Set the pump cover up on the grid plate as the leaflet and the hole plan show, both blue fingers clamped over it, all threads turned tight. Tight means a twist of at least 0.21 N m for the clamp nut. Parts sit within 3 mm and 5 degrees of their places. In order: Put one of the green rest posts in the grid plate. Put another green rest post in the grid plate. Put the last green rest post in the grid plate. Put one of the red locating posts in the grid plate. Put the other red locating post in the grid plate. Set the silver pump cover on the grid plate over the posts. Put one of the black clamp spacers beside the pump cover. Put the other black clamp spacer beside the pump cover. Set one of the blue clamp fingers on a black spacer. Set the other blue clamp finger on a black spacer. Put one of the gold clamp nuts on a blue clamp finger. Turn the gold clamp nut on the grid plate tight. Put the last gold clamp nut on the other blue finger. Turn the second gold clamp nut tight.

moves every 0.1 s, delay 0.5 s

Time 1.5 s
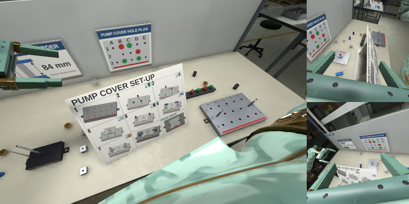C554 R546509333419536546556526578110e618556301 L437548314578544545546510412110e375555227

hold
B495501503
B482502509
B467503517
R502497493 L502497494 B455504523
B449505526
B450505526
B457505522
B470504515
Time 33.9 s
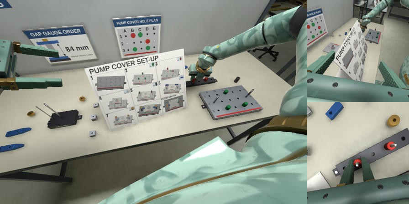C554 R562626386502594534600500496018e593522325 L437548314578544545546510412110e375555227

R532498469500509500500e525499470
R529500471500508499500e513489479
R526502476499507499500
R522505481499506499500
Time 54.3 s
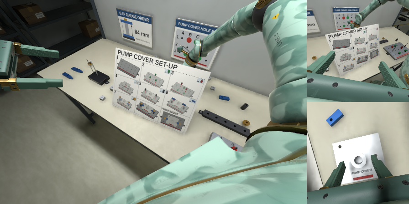C554 R537625391468593517548500588064e572521333 L437548314578544545546510412110e375555227

R502469484e515479482
R501476488e512486486
R501487493
R500495498
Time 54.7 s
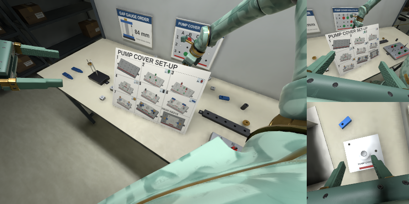C554 R538605385468593518548499588064e576506327 L437548314578544545546510412110e375555227

hold
hold
hold
R503498500
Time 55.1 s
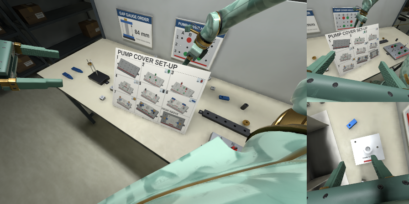C554 R539593379468593518548499588064e583496319 L437548314578544545546510412110e375555227

R509495501
R518491502501501500500e516501492
R527487502502502500500e526503487
R534485502502503501500e531505484
R541486501501504501500e535510481
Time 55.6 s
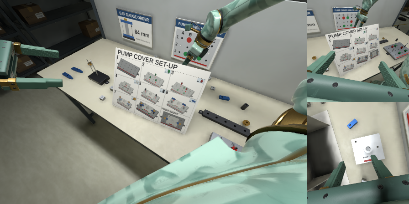C554 R539593379468593517548500588064e584496319 L437548314578544545546510412110e375555227

R545489498500504500500e538515478
R546494495500504500500e540523477
R543500493499504501500e540532477
R538508491498503501500e536539479
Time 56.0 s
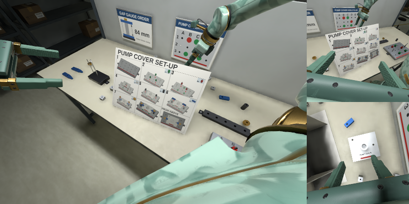C554 R546589380469593519549499587064e591496315 L437548314578544545546510412110e375555227

R529516491498502501500e530546483
R518522493497502501500e523553488
R505526495496501501500e513557497
R491526499497499501500
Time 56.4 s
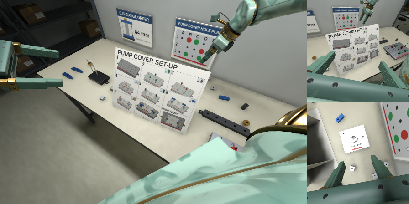C554 R564584380469592522554498584064e607503306 L437548314578544545546510412110e375555227

R479524503498497501500e495556510 Le500500500
R469520506498497500500e486554515
R459511510499496499500e478546521
R456506511500496498500
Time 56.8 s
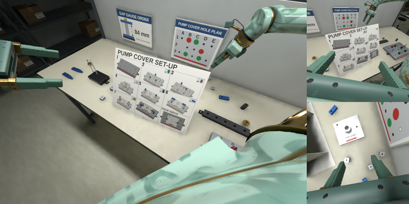C554 R577589377467592522557501582064e620522299 L437548314578544545546510412110e375555227

R455500512501496498500
R458495511502496498500e471520523
R463491510503497498500e473515520
R468490508503498498500e477509516
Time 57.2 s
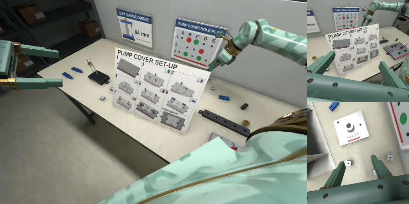C554 R570600377465592517555506583064e619546303 L437548314578544545546510412110e375555227

R476491506502498498500e482505512
R485494503
R493496501501499500500
hold
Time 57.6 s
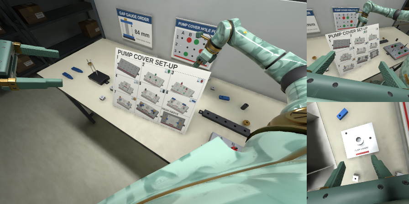C554 R552601382467593515550504586064e607559313 L437548314578544545546510412110e375555227

hold
hold
R500501500
R501509503
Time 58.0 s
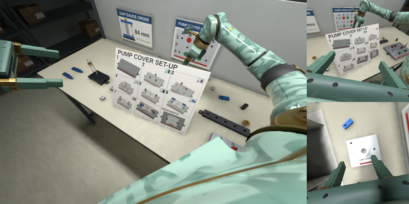C554 R541598385468593516548501588064e599561318 L437548314578544545546510412110e375555227

R502519505
R503530508
R502537510
R499536508
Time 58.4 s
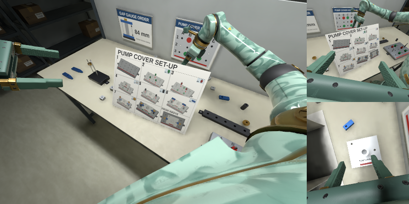C554 R540598385468593517547500588064e598561318 L437548314578544545546510412110e375555227

R497530505501501500500
R497521503
R498514502
R499506501
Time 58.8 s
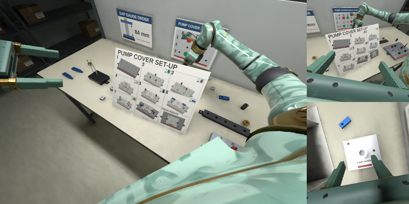C554 R541605387468593517547500588064e597564318 L437548314578544545546510412110e375555227

hold
hold
hold
hold
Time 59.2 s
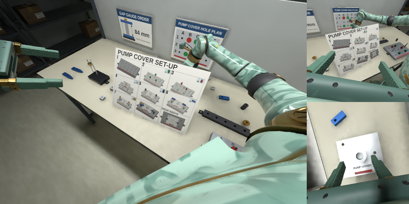C554 R540619390468593517548500588064e593570318 L437548314578544545546510412110e375555227

R500507502
R499515504
R497520504
R495520504500501500500
R496516503
R497510502
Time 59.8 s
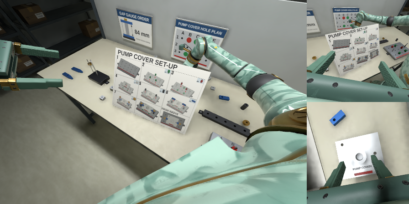C554 R540620390468593518548500588064e593570318 L437548314578544545546510412110e375555227

R499504501
hold
hold
R500499499500500500460
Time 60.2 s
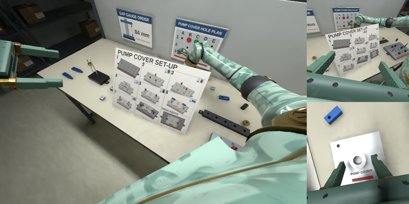C554 R539628392468593517548500588064e589573318 L437548314578544545546510412110e375555227

R500499499500500500460
R500500500500500500460
R500500500500500500461
hold
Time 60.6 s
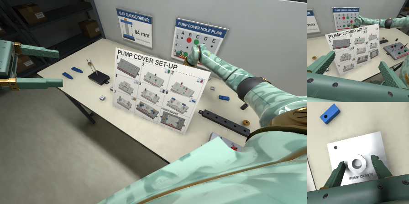C554 R538631393468593518549500587064e587574319 L437548314578544545546510412110e375555227

hold
hold
hold
R500494500
R501487500e502499500
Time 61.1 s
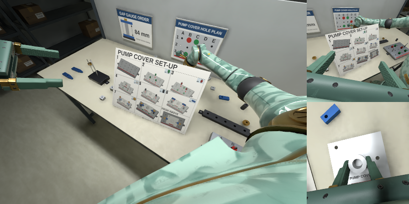C554 R538631392468593518549500587040e587574319 L437548314578544545546510412110e375555227

R501478500
R500473499
R500465499
R500461499
R501463499
R501467499
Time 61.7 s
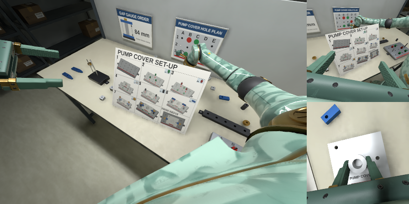C554 R538629392469593517549500587040e587574318 L437548314578544545546510412110e375555227

R501473499
R500479499
R500487499
hold
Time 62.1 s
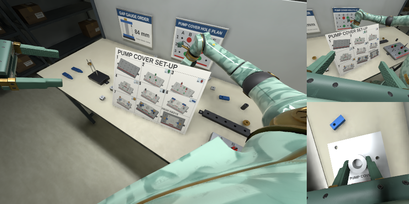C554 R538616392469593517549500587040e590569320 L437548314578544545546510412110e375555227

hold
hold
B501501498
R500497499 B503505491
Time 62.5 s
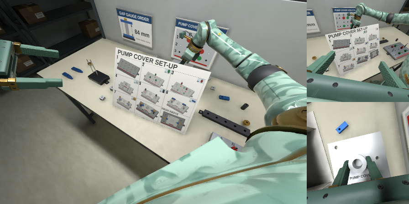C554 R538606392469593517549500587040e592564321 L437548314578544545546510412110e375555227

B507512481
B511518470
B515523460
B518528452
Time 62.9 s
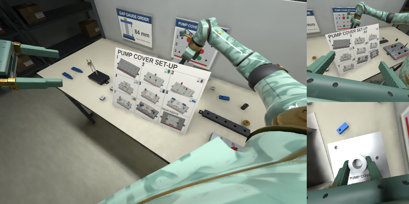C554 R538605392469593517549500587040e592564321 L437548314578544545546510412110e375555227

B522533444
B525536437
B526539433
B528542428
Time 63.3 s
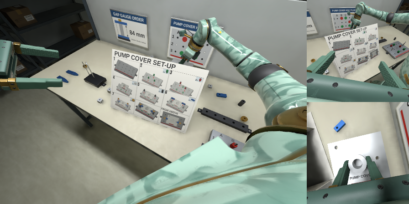C554 R538604392469593517549500587040e592564323 L437548314578544545546510412110e376555225

B529543426
B530543425
B529543426
B528541429
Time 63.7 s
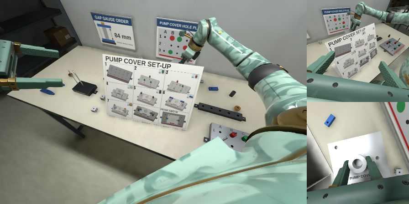C554 R538604392468593517549500587040e592564322 L437548314578544545546510412110e375555227

B527539432
B525536437
B522533444
B518528453
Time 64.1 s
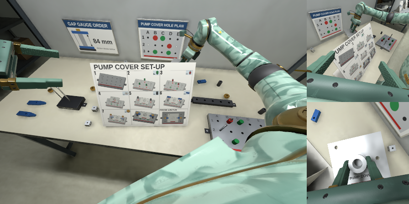C554 R538604392469593517549500587040e592564324 L437548314578544545546510412110e378555223

B514524461
B511518470
B508512480
B503505491
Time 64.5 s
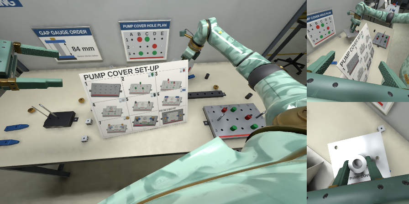C554 R538605392469593517549500587040e592564323 L437548314578544545546510412110e377555224

hold
hold
hold
hold
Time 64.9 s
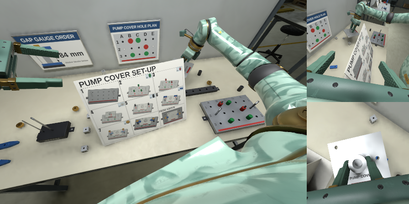C554 R538604392469593517549500587040e592564322 L437548314578544545546510412110e376555226

hold
hold
R507493492500503500500
R515490485500506500500
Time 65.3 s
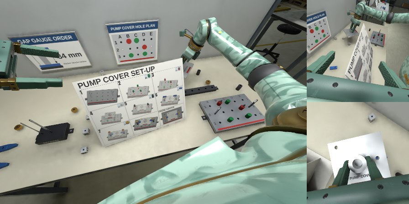C554 R538604392468593517549500587040e591564322 L437548314578544545546510412110e375555227

R525491477500509500500
R533494469500511501500
R538497464500513501500
R540498463499514500500
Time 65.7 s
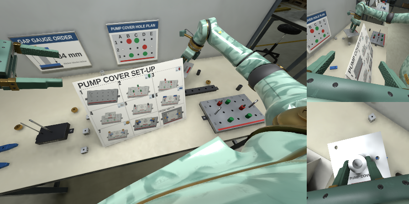C554 R538605392469593517549500587040e592564321 L437548314578544545546510412110e375555227

R537498466499512500500
R531498470500510499500e528419477
R527498472499509499500e512403483
R534497468499512500500
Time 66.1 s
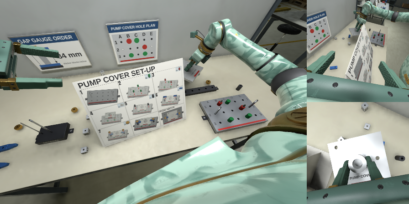C554 R550602382471593523561500579040e605561313 L437548314578544545546510412110e375555227

R540497463500514500500
R544496461500515500500
R543498460499515500500
R542499461499515499500
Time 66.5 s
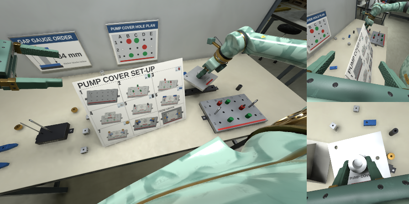C554 R564602369476593527574499567040e621540300 L437548314578544545546510412110e375555227

R540500462499514499500
R538503464499513499500
R534508467500512500500
R526513475500510500500
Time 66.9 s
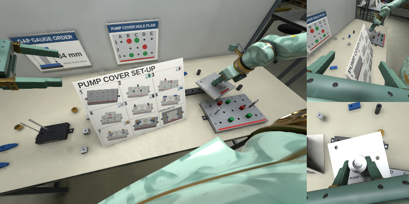C554 R578601356480593531584500554040e622509289 L437548314578544545546510412110e375555227

R517516483499508500500
R508514491499505499500
R502510497
R500504499
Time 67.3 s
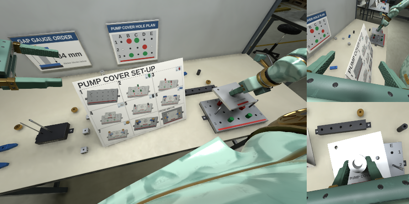C554 R597603338488593534595500533040e620497276 L437548314578544545546510412110e375555227

hold
R500497499
hold
hold
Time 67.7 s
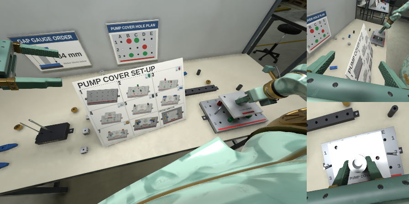C554 R604609332492593535597500523040e622499273 L437548314578544545546510412110e375555227

R500499499501501500500
R500501500501501499500
R500502500
R500503499
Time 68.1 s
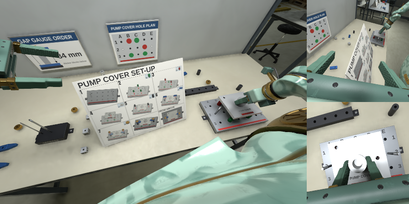C554 R604610332492594535597500523040e623500273 L437548314578544545546510412110e375555227

R499503499
R499503499
R500503499
R500504499
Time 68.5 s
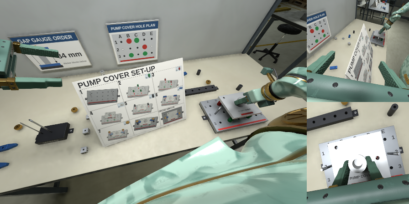C554 R604611332493593535598499522040e624502273 L437548314578544545546510412110e375555227

R500504499
R499503499
R500503499
R500502499
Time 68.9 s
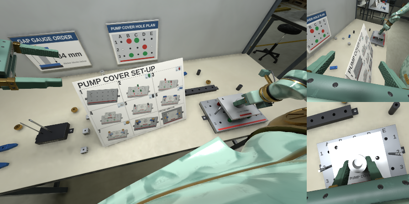C554 R604614332493593535598499522040e625504273 L437548314578544545546510412110e375555227

R500500499
hold
hold
R499500499500500500510
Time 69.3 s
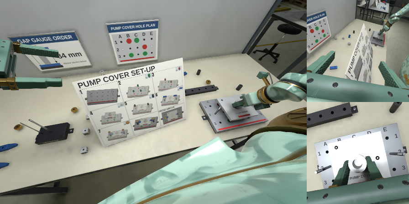C554 R604616332493593535598499522040e626507273 L437548314578544545546510412110e375555227

hold
hold
hold
R501497500
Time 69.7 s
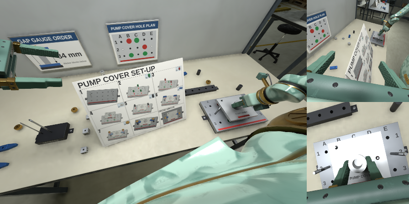C554 R604617332493593535598499522040e626508273 L437548314578544545546510412110e375555227

R501491499
R498487505
R493486517500501500500
R489489530499503500494
R486494540499504500500
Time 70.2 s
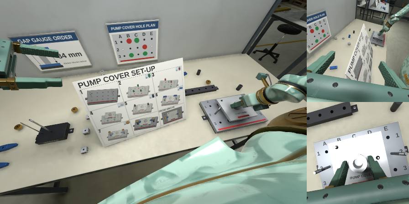C554 R604617332493593535598499522050e627508274 L437548314578544545546510412110e375555227

R484497546500504500500
R483498548500505500500
R483499548500505500500
R483499548500505500500
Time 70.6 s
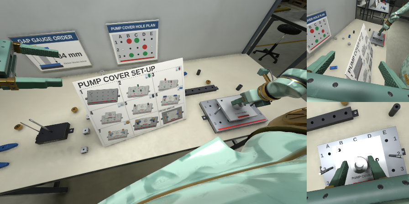C554 R603613336493593535598499521050e625505275 L437548314578544545546510412110e375555227

R483500548500505500500
R482499549501505500500
R483499549501505500500
R483499549501505500500
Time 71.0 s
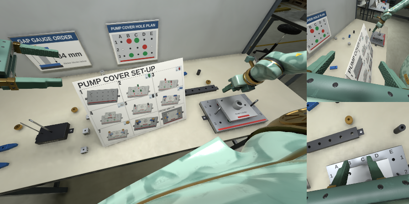C554 R596611354496594535599499515044e625514286 L437548314578544545546510412110e375555227

R483501548500505500500
R483503546500505499500
R485505541501504499500
R489507533502503499500
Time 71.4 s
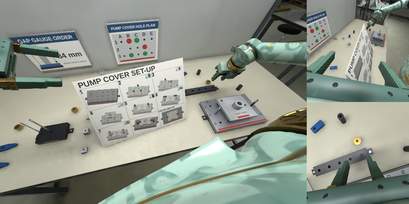C554 R588612375497594534600500508044e623534297 L437548314578544545546510412110e375555227

R493509524502502499500
R497510515
R500507508501501499500
hold
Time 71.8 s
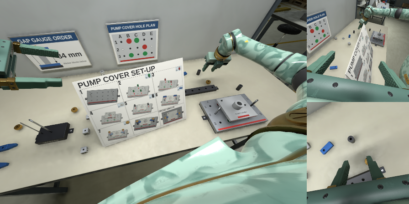C554 R581613395499594533600501500044e610556311 L437548314578544545546510412110e375555227

hold
R500499500
hold
R501503502
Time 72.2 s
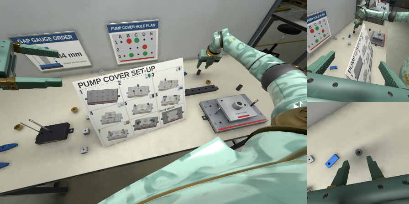C554 R578617405500594533600501497044e598561318 L437548314578544545546510412110e375555227

R503511505
R503518507
R502521508
R501519508
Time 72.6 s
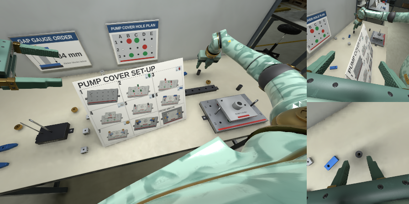C554 R578618406501594534600500496044e597562319 L437548314578544545546510412110e375555227

R500513505501499499500
R500507502
hold
hold
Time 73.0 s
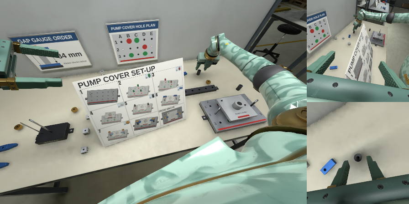C554 R579624409501594534600500496044e595563320 L437548314578544545546510412110e375555227

R500499500500500500460
R500500500500500500460
R500500500500500500461
hold
